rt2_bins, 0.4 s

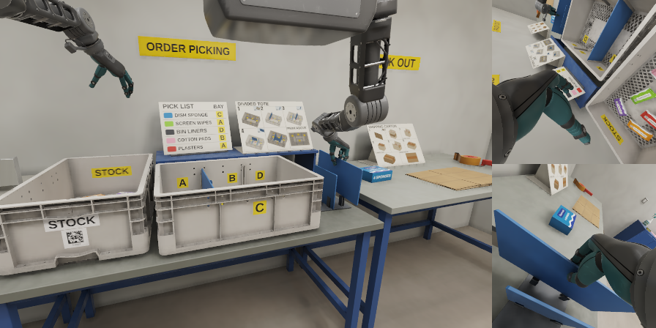R 434 -515 198, 0 -1 -100, -4 -100 1, 5, tips 15 35 124, 23 51 124, 6 59 125, -10 41 58. L 499 445 525, 58 26 -77, -8 96 26, 96, tips 15 12 123, 21 -106 124, 4 -106 125, -13 -107 122. Base. Camera -553 257 497, 92 -29 -25, -30 -95 1

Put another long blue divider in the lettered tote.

0 128 128 198 128 128 128 255 128 128 128 128 128 127 128 128 128 128 129 128 128 128 128 128 128 128 0 128 128 128 128 128 128 128 128 128 128 128 128 128 128 128
